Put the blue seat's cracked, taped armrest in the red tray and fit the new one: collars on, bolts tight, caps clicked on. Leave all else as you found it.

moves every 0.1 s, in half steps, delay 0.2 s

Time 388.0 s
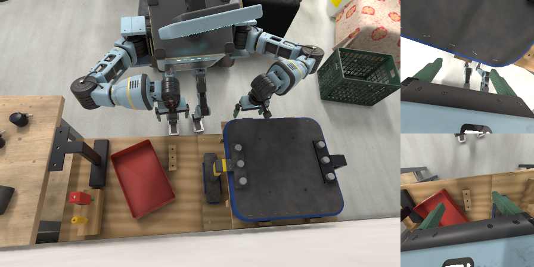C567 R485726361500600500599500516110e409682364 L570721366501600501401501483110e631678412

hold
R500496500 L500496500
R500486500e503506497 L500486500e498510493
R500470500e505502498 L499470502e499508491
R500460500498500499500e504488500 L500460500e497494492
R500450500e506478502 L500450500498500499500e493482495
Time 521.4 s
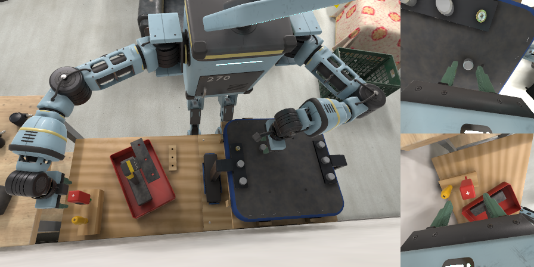C567 R393715276500600500495500600072e408656352 L582711326499600499495501600044e656658349

hold
L501518498
L501538498
L501546498
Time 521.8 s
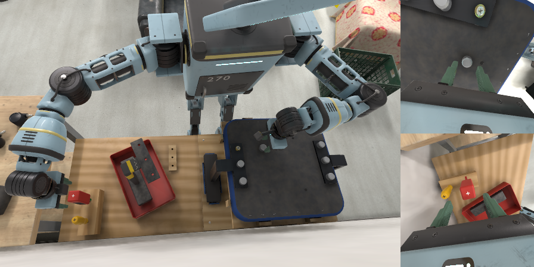C567 R393716276500600500495500600072e408656352 L583711326500600500495500600044e657658349

L501542498
L500526500
hold
hold
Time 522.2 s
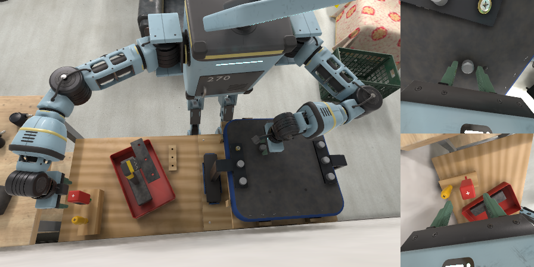C567 R393715276500600500495500600072e408656352 L583719326500600500495500600044e657663349

L500500500500500500460
L500500500500500500460
L500500500500500500460
hold
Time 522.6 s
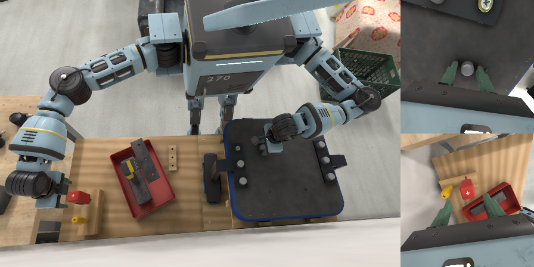C567 R393715276500600500495500600072e408656352 L583721326500600500495500600041e657663349

L500496500
L496474500e498480495
L487454499e491470490
L460456497e469476475
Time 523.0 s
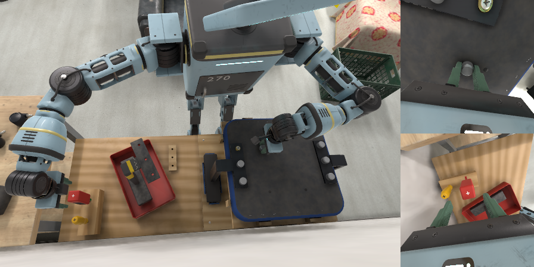C567 R393715276500600500495500600072e408656352 L583720326500600500495500600027e657663349

L434470498e444484461
L420480497e429490455
L416484495e426492458
L416488495e425492462
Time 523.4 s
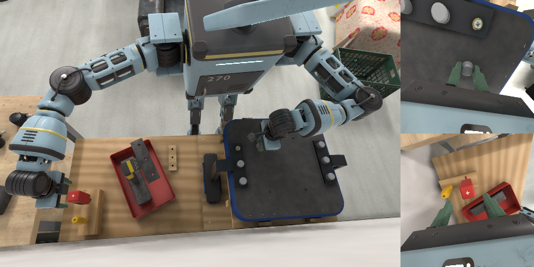C567 R393715276500600500495500600072e408656352 L575712326500600500495500600027e650658344

L423488498
L451492498
hold
L500500500
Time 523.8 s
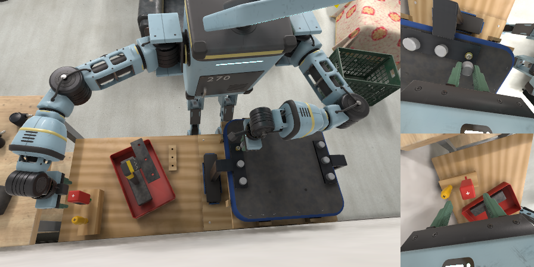C567 R393716276500600500495500600072e408656352 L557709325500600500495500600027e634656336

hold
hold
hold
L500518500
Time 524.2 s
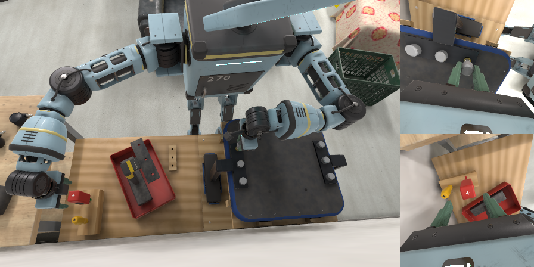C567 R393715276500600500495500600072e408656352 L555709325500600500495500600027e632656335

L502534501
L504538501
L502532501
L500526500
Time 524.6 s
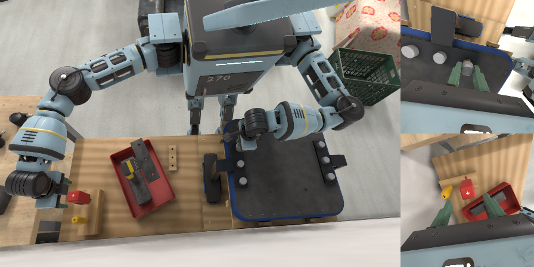C567 R393715276500600500495500600072e408656352 L555712325500600500495500600027e632658335

L500522500
L500520500
L500518500
hold
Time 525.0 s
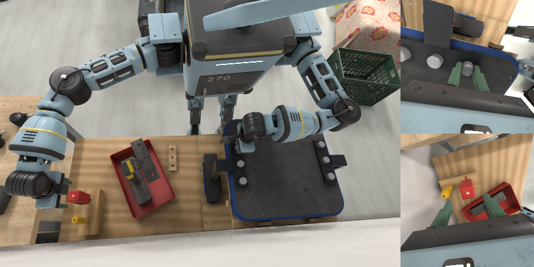C567 R393715276500600500495500600072e408656352 L555718325500600500495500600027e632662335

hold
L501504498
L500496500
L500494500
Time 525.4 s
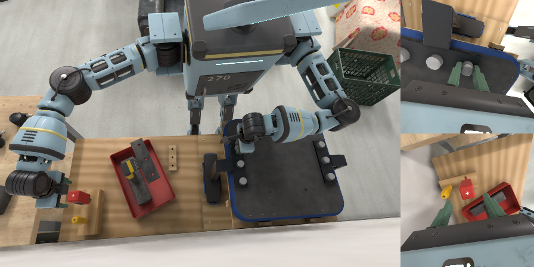C567 R393715277500600500495500600072e408656352 L555719325500600500495500600027e632662335

hold
hold
hold
hold
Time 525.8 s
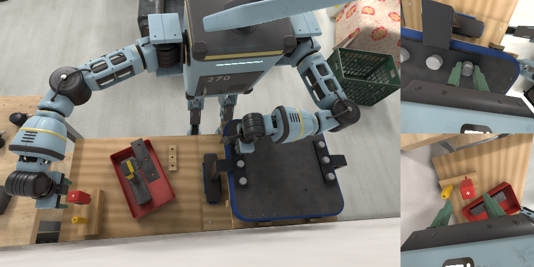C567 R393715276500600500495500600072e408656352 L555719325500600500495500600027e632662335

L500494500500500500517
hold
hold
hold
L502486501
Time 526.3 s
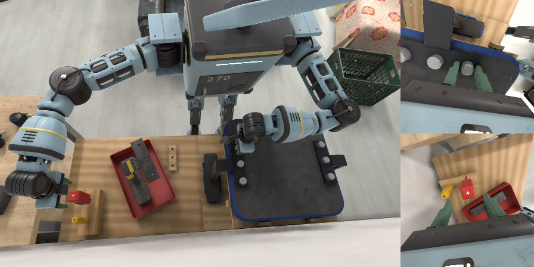C567 R393715276500600500495500600072e408656352 L555718325499600500495500600043e632662335

L502456501
L503434503500500500528
L509430510e508456501
L519432518e519456507
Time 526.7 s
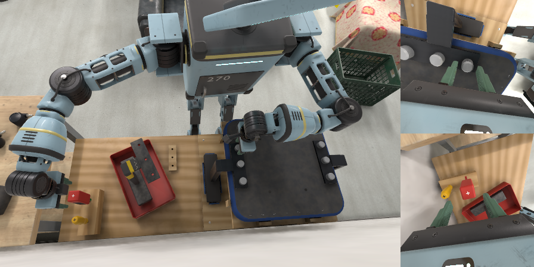C567 R393715276500600500495500600072e408656352 L556713325500600500495500600044e632659335

L531434529
L541436537
L548446542
L538460534
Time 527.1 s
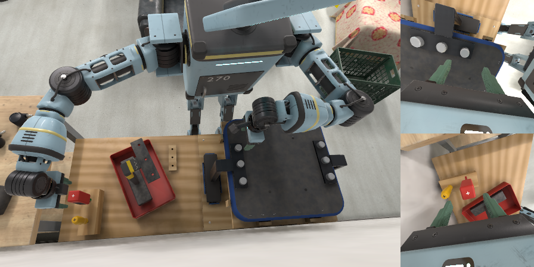C567 R393715276500600500495500600072e408656352 L560698329500600500495500600072e636650337

L519480518
hold
hold
hold
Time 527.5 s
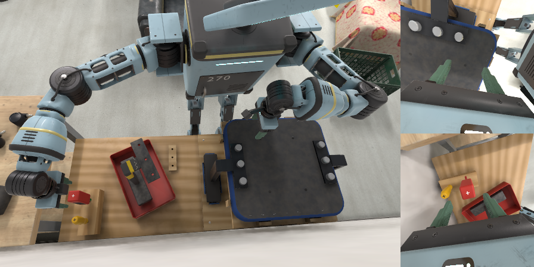C567 R393715276500600500495500600072e408656352 L567690335500600499495501600072e644646341

hold
hold
hold
hold
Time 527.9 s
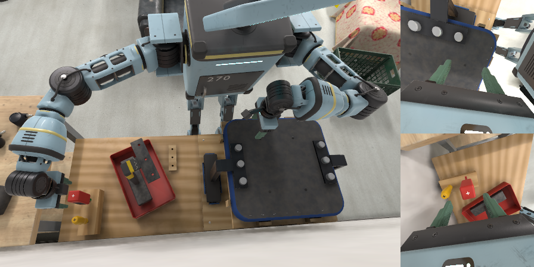C567 R393715276500600500495500600072e408656352 L567690335500600500495500600072e643646341

hold
hold
hold
hold
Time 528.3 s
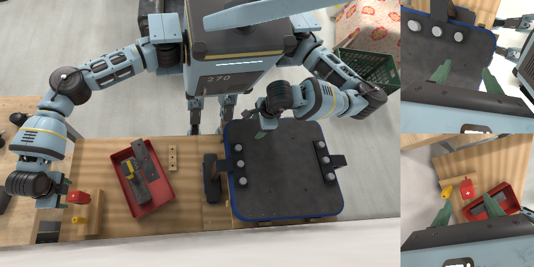C567 R393715276500600500495500600072e408656352 L567690335500600500495500600072e643646341

hold
hold
hold
hold
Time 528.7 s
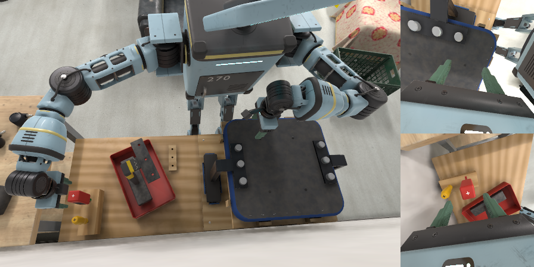C567 R393715276500600500495500600072e408656352 L567690335500600500495500600072e643646341

done
